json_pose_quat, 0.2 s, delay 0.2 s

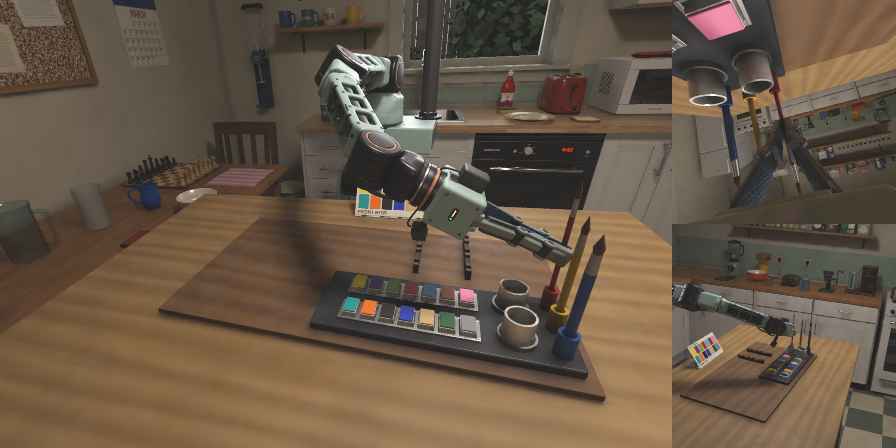R 691 376 125, -2 91 -41, -100 -3 0, 5. Base. Camera 1168 230 383, -84 -30 -45, -32 95 -4
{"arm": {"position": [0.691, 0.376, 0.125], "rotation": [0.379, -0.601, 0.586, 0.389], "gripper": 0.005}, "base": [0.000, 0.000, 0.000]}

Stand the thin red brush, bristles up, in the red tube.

{"arm": {"position": [0.691, 0.376, 0.122], "gripper": 0.000}}
